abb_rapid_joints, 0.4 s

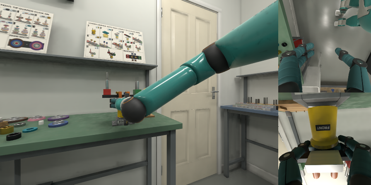R joints 109 48 -105 107 -10 -85 31, 675 -98 113, 100 -1 0, 1 100 0, 71, tips 0 -46 145, 12 43 147, -12 43 147. L joints 141 89 -78 132 129 -96 73, 317 207 235, 1 -1 -100, -100 3 -1, 56, tips 0 37 146, 12 -36 147, -12 -36 147. Torso joints 410. Base. Head -18 0. Camera 185 -28 162, 95 -31 0, -31 -95 0
T_ROB_R: MoveAbsJ [108.5,48.0,-105.1,106.8,-9.5,-84.7,31.0], vmax, fine, tool0;
T_ROB_R: g_MoveTo 71.3;
T_ROB_R: Set_thumb [0.0,-45.8,145.4];
T_ROB_R: Set_index [11.5,42.6,146.6];
T_ROB_R: Set_middle [-11.5,42.7,146.5];
T_ROB_L: MoveAbsJ [140.8,89.3,-77.8,131.6,128.7,-96.1,73.3], vmax, fine, tool0;
T_ROB_L: g_MoveTo 56.2;
T_ROB_L: Set_thumb [0.0,37.2,145.5];
T_ROB_L: Set_index [11.5,-36.1,146.7];
T_ROB_L: Set_middle [-11.5,-36.1,146.8];
Set_torso [410.2];
Set_base [0.0,0.0,0.0];
Set_head [-18.0,0.1];

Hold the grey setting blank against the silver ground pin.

T_ROB_R: g_MoveTo 59.4;
T_ROB_R: Set_thumb [0.0,-39.1,145.4];
T_ROB_R: Set_index [11.5,39.3,146.7];
T_ROB_R: Set_middle [-11.5,35.0,146.5];
T_ROB_L: g_MoveTo 56.4;
T_ROB_L: Set_thumb [0.0,37.1,145.6];
T_ROB_L: Set_index [11.5,-36.5,146.8];
T_ROB_L: Set_middle [-11.5,-36.4,146.8];
Set_head [-17.9,0.1];
